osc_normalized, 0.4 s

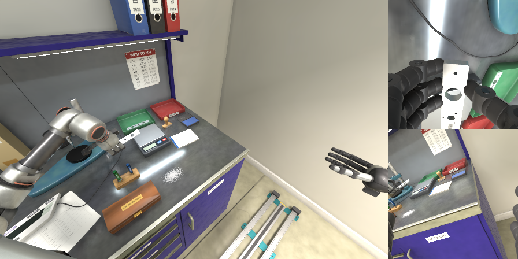R 544 -420 197, 54 84 -7, 77 -52 -36, 126, tips 0 -75 145, 23 74 147, 0 74 147, -23 74 147. L 528 480 112, 45 21 -87, 50 75 44, 19, tips 0 20 144, 23 -17 147, 0 -17 147, -23 -17 147. Base. Camera 132 18 624, 74 15 -65, 19 -98 0

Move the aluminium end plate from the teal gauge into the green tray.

[0.000, 0.000, 0.000, 0.000, 0.000, 0.000, -1.00, 0.000, 0.000, 0.000, 0.000, 0.000, 0.000, 0.000, 0.000, 0.000, 0.000, 0.000, 0.000, 0.002, 0.000, 0.000, 0.001, -0.006, 0.000, 0.93, 0.000, -0.001, 0.007, 0.000, 0.000, -0.006, 0.000, 0.000, 0.000, 0.000, 0.000, 0.000, 0.543, -0.450, -0.307]
